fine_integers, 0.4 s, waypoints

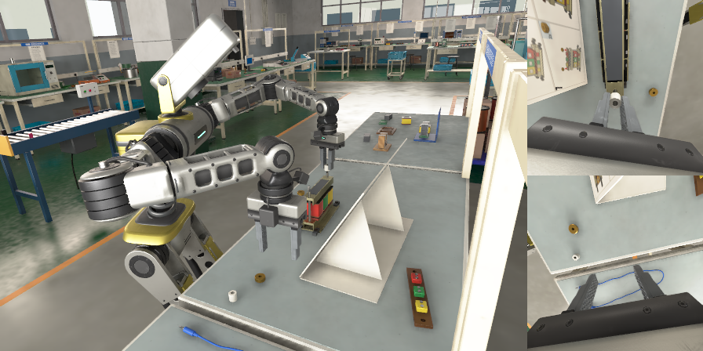R 380 -370 192, 0 0 -100, 94 -34 0, 64. L 488 204 163, 1 0 -100, -82 57 0, 19. Base. Camera 467 -997 612, -16 91 -37, 99 15 -6
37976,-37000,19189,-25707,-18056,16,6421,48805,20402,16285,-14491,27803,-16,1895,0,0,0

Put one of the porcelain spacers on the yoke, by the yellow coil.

37978,-36999,19189,-25707,-18056,16,6421,48799,20409,13881,-14502,27800,-22,918,-1,-3,-2
